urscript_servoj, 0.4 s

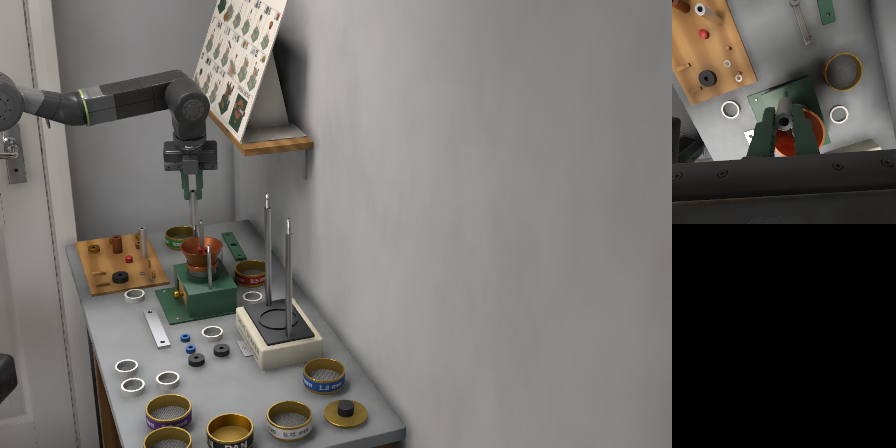R joints 53 33 51 11 92 -71, 388 -472 238, 19 7 -98, 33 -95 0, 16. Torso joints 273. Base. Camera -1303 -1129 989, 89 18 -42, 21 -98 2
servoj([0.9277, 0.5788, 0.8840, 0.1971, 1.6132, -1.2455])
rq_move(219)
set_torso([0.273])
set_base([0.000, 0.000, 0.0000])

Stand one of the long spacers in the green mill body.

servoj([0.9289, 0.5817, 0.9118, 0.1972, 1.5830, -1.2528])
rq_move(255)
set_base([0.000, 0.000, 0.0001])
